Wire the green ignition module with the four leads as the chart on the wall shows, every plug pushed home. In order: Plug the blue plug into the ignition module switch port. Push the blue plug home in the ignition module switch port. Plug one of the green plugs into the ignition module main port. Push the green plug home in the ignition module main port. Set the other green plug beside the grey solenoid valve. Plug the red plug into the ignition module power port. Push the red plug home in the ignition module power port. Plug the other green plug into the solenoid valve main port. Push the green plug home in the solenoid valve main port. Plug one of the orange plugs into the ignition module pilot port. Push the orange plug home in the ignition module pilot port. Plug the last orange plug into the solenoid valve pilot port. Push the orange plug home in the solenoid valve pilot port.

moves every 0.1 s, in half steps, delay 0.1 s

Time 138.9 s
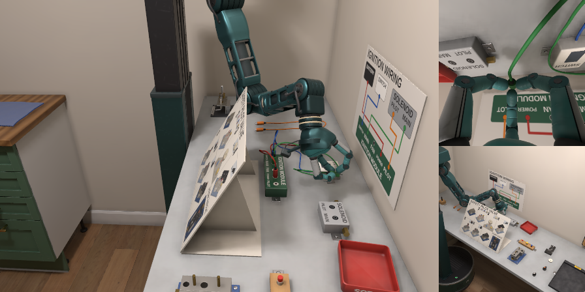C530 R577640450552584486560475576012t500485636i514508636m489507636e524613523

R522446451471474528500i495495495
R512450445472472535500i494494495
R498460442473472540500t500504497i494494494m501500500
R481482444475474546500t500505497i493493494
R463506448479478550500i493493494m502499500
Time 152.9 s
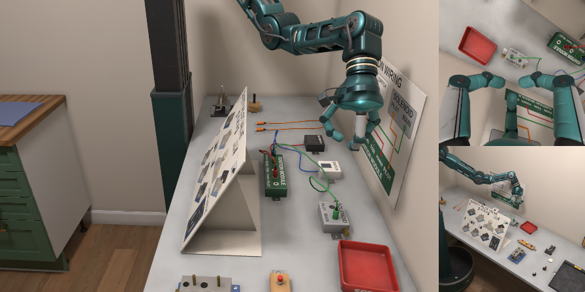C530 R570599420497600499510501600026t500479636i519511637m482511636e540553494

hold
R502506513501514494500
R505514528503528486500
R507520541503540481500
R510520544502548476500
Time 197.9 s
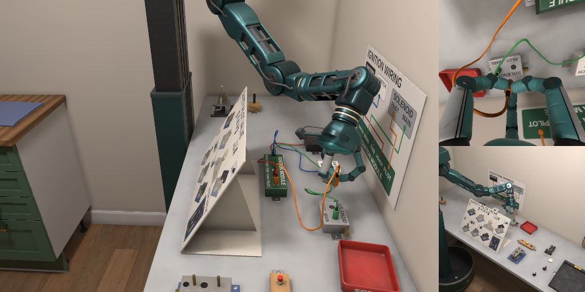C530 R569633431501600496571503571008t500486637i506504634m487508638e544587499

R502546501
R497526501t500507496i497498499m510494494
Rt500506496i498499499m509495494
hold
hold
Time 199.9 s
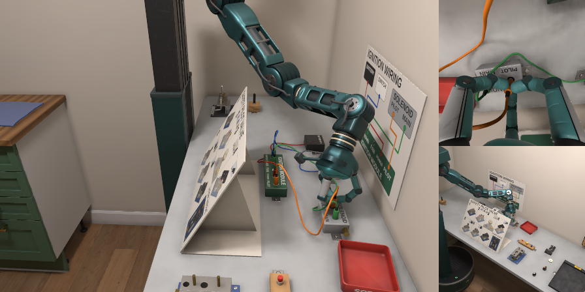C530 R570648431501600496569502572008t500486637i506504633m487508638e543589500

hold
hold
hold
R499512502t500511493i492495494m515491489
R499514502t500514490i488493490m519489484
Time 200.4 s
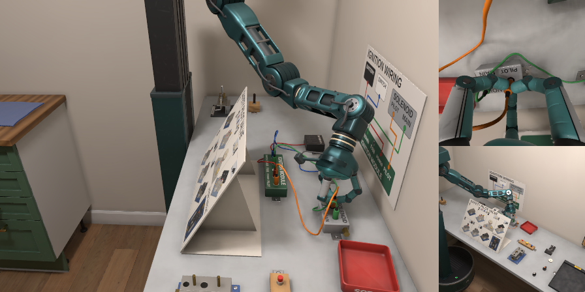C530 R570649431501600496569502572008t500486637i506504633m487508638e543589500

Rm520489484
Rt500515490
R501516503
hold
hold
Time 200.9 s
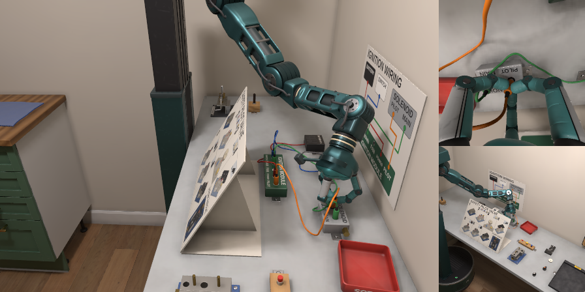C530 R570649431501600495569502572008t500486637i506504633m487508637e543589500

R498514504
hold
hold
hold
R498516504
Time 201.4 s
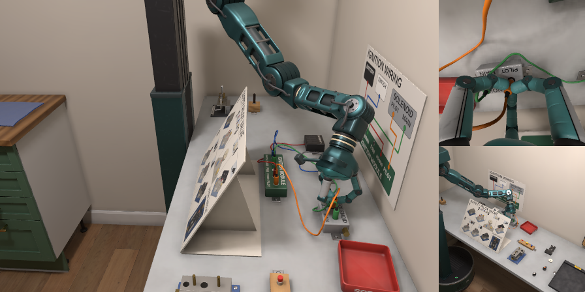C530 R570649431501600495569502572008t500486637i506504633m487508637e543589500

R499516502
hold
hold
R500510500t500514490i488493491
R500504500t500510493i493496495m515491489
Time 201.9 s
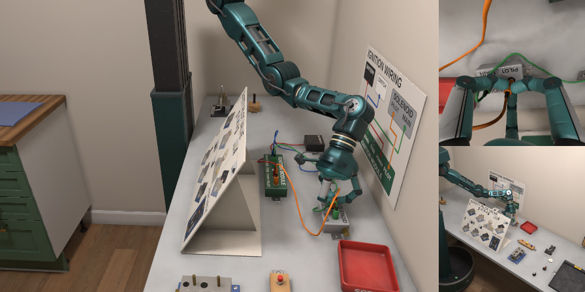C530 R570649431501600495569502572008t500486637i506504633m487508637e543588500

R501502498t500503496i502501500m506497495
Rt500497499i508505503m499500498
R501500498i509505504m498501499
R499498497t500497501i508504504
R499496497m498501500
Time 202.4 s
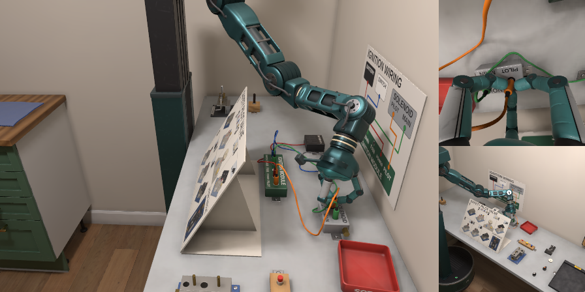C530 R570649431501600496569502572016t500483636i513508636m485508636e543588499

R498496499i501501500m499500500
R500496500t500499500
hold
hold
hold
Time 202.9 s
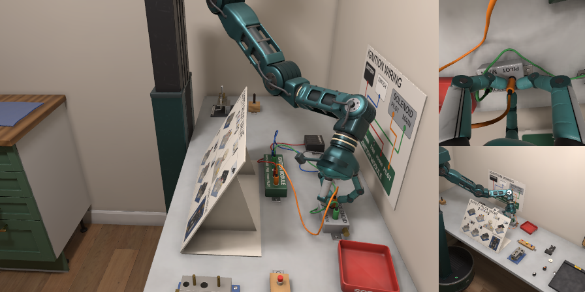C530 R570648431501600496569502572019t500482637i515509636m485509636e543588499

R501500498t500505500i496498500m504498500
R500500496
R500500496t500505500i496498500m504498500
Rt500500499i496498500m499500500
R502502501t500499500i496498500
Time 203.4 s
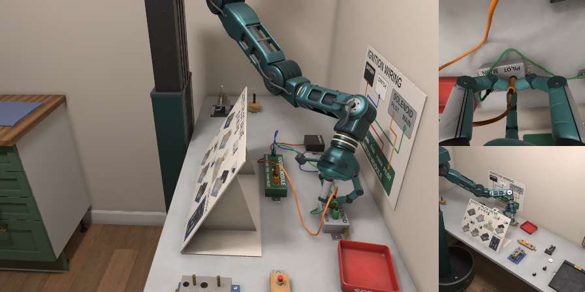C530 R570648430501600497569502572012t500486637i512507636m487507637e544587498

R501502503t500504498i496498497m505497497
R500504504t500510494i490494491m513493491
R498506504t500513491i486492487m517490487
R499510502
R500516500t500513491i484491486m518490486
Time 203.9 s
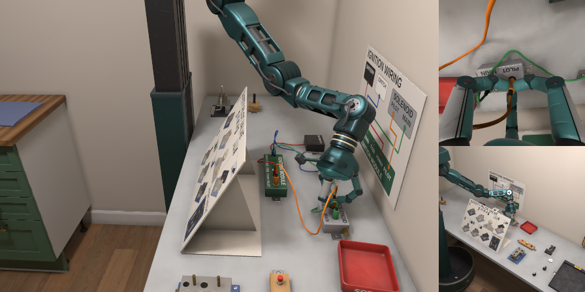C530 R570648431501600496569502572009t500487636i510506636m488507636e543588499

R500522500t500515490i482490484m520489484
R499526502t500516488i480489481m522488481
hold
R499524502i480489482
R500520500
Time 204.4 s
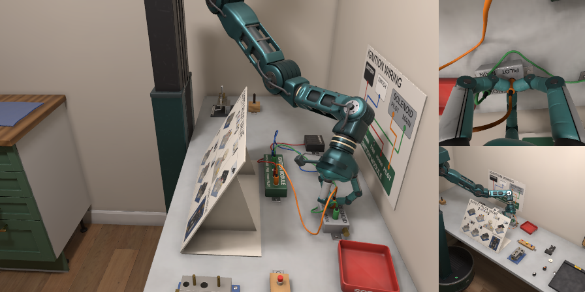C530 R570650431501600496569502572009t500487635i510506635m488507635e544587499

hold
hold
R500510500
R500504500
R501500498
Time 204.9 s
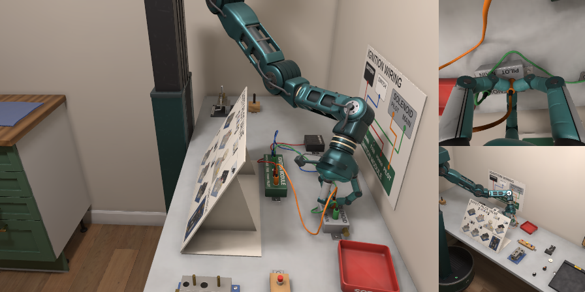C530 R570650431501600496569502572009t500488636i510506635m488507636e544587499

R501498498
hold
hold
R501500498t500514489i482490483m520489483
R501502498t500505495i492495492m510494492
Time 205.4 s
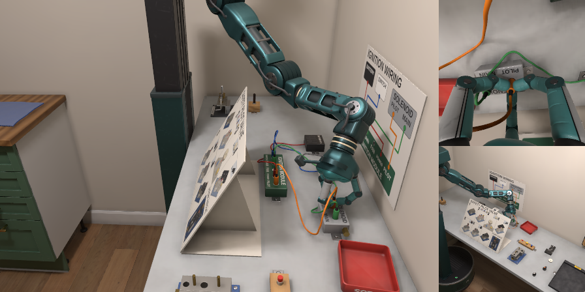C530 R570650431501600497569502572009t500488636i510506636m488507636e544588499

Rt500495500i504502499m498501499
R500500500t500491502i508505501m494504501
R500492500t500491502i510506502m493504502
R498482499t500493501i507504502m494503501
R500460500t500496500i502501500m498501500
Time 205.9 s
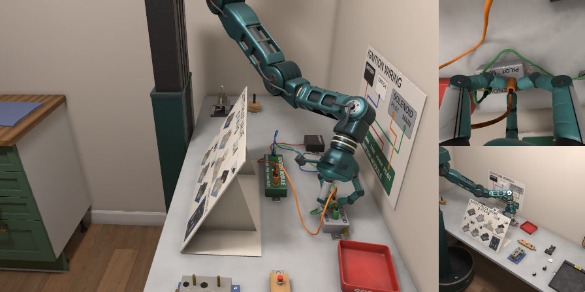C530 R570649431501600496569502572025t500479637i518510636m483510637e543588499

R499442502
R500422500
R500418500t500501500
R500442500t500502500
Rt500503500
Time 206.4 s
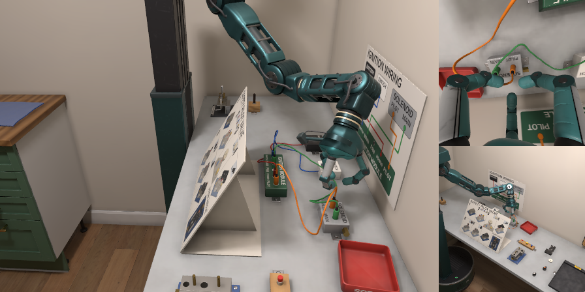C530 R570632430501600496569502572028t500477637i519511636m481511636e544587498

hold
hold
R502462501494500499500t500494500i505503500m495503500
R502422501488500498500t500488501i510506501m490506501
R491396504481502494500t500488503i511506504m489506504
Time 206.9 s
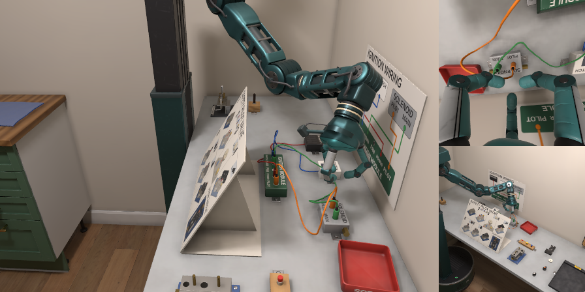C530 R570626430502600494569504572032t500476637i521512636m479512636e544586498

R480392507474504493500t500492503
R468394508468506492500t500497501
R467400507465508492500t500499500
R468414505465510492500
R473428503467510493500
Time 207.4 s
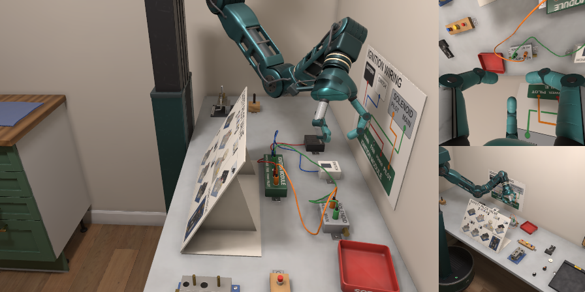C530 R564599431508594468573517566052t500466639i530517640m470517640e543590501

R478448502473508495500
R486462501481506497500
R492480498489504499500
hold
R500500500
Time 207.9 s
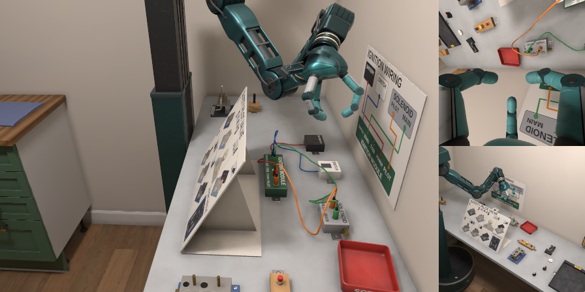C530 R560588431509586451578525558053t500465639i530517640m470517640e543593504

hold
hold
R500500500
hold
hold
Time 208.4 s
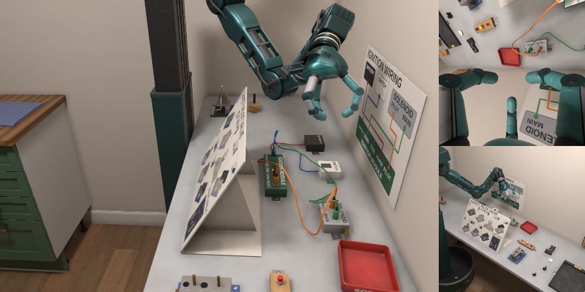C530 R560588431509587451578525558053t500465639i530517640m470517640e543593504

hold
hold
hold
hold
hold
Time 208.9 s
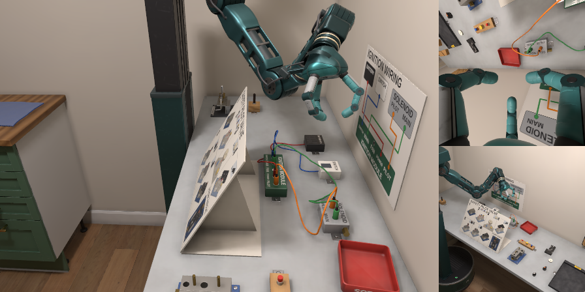C530 R560588431509587451578525558053t500465639i530517640m470517640e543593504

hold
hold
hold
hold
hold
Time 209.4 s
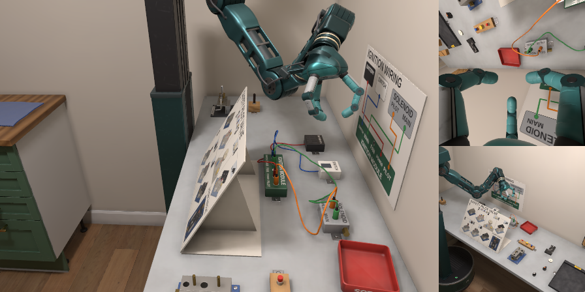C530 R560588431509587451578525558053t500465639i530517640m470517640e543593504

done
